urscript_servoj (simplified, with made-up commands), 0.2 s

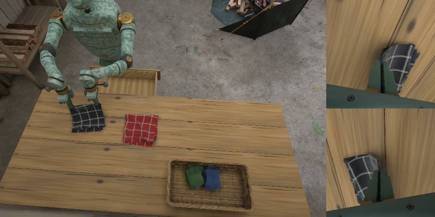R joints 109 -1 -79 39 108 -107 -28, 715 -75 882, 22 1 -98, -96 -18 -22, 3. L joints 93 8 -49 63 97 -132 7, 687 83 884, 22 1 -98, 96 16 21, 3. Torso joints 158. Base. Camera 1249 524 1900, -48 -2 -88, -6 100 1
right: servoj([1.8952, -0.0130, -1.3768, 0.6746, 1.8821, -1.8708, -0.4854])
right: rq_move(249)
left: servoj([1.6184, 0.1468, -0.8571, 1.0909, 1.6998, -2.3089, 0.1145])
left: rq_move(248)
set_torso([0.158])
set_base([0.000, 0.000, 0.0000])

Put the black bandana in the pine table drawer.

right: servoj([1.9376, 0.0269, -1.3692, 0.7779, 1.9011, -1.9078, -0.3935])
right: rq_move(251)
left: servoj([1.6575, 0.1710, -0.8583, 1.1540, 1.7515, -2.3612, 0.1655])
left: rq_move(254)
set_base([0.000, 0.000, 0.0003])
